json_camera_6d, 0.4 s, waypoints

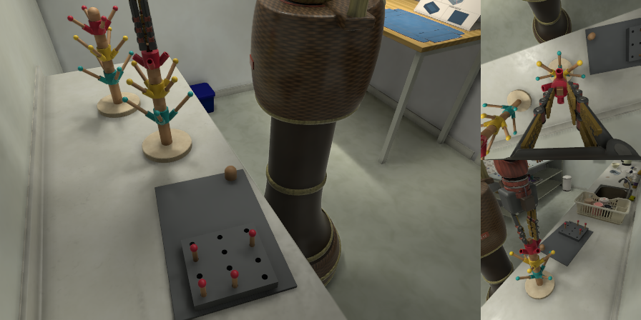R -247 -322 887, 2 76 65, 14 64 -76, 29. Base. Camera 697, -1 -76 -65
{"arm": {"position": [-0.247, -0.322, 0.887], "rotation": [0.989, -0.107, 0.098, 0.144, 0.637, -0.757], "gripper": 0.029}, "base": [0.000, 0.000, 0.000]}

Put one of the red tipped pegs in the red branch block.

{"arm": {"position": [-0.229, -0.310, 0.835], "rotation": [0.978, -0.149, 0.147, 0.209, 0.630, -0.748], "gripper": 0.029}, "base": [0.000, 0.000, 0.000]}
